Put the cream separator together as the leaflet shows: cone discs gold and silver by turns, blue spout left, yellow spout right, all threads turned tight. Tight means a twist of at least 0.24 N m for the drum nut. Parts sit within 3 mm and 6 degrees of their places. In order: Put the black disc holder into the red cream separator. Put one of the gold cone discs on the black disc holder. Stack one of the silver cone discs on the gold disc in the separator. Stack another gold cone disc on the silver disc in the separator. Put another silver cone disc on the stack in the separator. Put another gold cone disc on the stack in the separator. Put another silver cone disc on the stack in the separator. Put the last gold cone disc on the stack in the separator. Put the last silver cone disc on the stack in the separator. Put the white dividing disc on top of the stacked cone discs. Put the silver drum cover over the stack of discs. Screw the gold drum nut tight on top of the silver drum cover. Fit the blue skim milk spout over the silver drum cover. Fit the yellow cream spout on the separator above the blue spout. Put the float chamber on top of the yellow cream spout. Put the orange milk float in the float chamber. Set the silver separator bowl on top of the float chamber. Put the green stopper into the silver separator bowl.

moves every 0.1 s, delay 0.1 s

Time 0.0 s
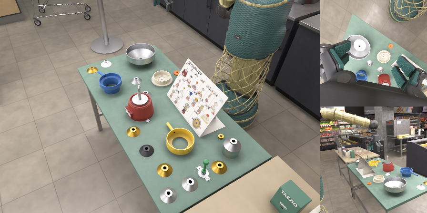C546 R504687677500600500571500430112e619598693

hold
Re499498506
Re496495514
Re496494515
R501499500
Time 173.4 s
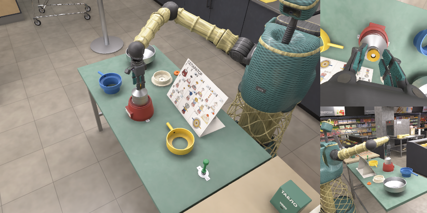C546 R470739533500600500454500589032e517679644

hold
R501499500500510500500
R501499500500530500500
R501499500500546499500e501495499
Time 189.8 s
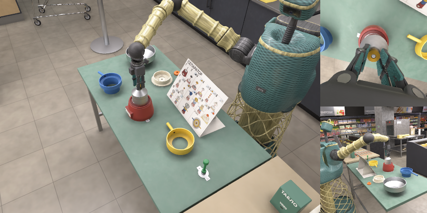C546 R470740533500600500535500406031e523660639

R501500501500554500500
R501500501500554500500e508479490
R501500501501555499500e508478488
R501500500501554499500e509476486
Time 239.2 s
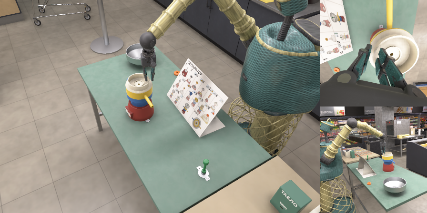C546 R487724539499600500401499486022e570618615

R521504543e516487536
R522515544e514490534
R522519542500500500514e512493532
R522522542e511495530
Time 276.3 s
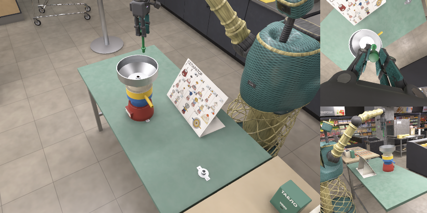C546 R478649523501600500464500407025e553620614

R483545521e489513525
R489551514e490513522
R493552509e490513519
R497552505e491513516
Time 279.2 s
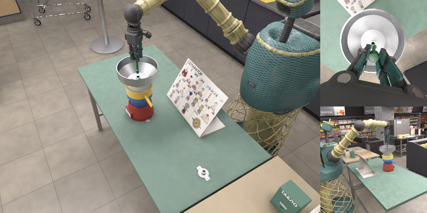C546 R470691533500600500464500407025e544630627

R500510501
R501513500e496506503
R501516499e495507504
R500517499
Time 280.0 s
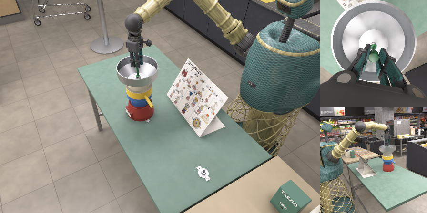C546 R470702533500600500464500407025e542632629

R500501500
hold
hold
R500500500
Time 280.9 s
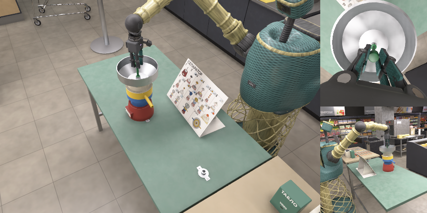C546 R470702533501600500464500407025e542632629

hold
hold
R500495500
R500486499
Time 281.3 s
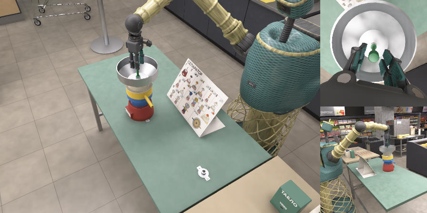C546 R470702533501600500464500407046e542632629

R503475500
R509463502e511489503
R518457506e515487509
R529461512e520485519
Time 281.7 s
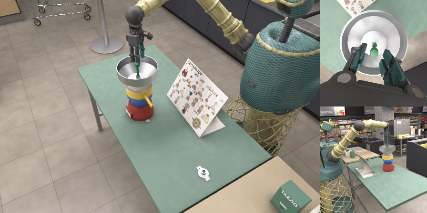C546 R474688535500600500464500407046e547628630

R538470516e523486526
R542478517e523488530
R539485516e521492528
R530491512e515495521
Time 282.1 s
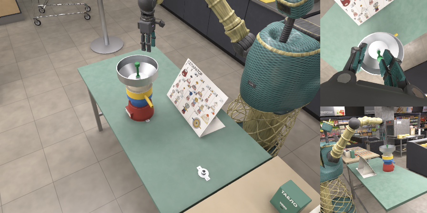C546 R490677542500600499464499407046e556623642

R519496507e509498513
R509499503e504499506
R504500501e501500502
hold
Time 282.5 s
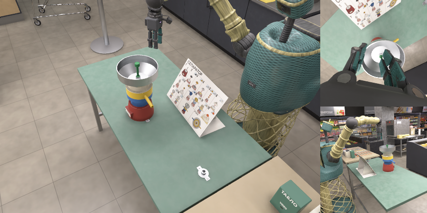C546 R495676544500600500464500407046e559622646

hold
hold
hold
hold
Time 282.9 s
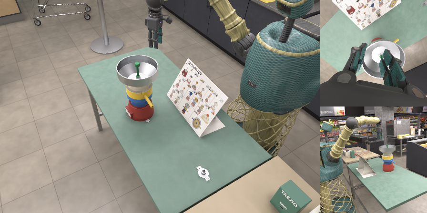C546 R495676544501600500464500407046e559622646

hold
hold
hold
hold
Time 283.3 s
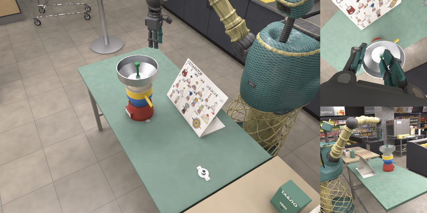C546 R495676544501600500464500407046e559622646

done
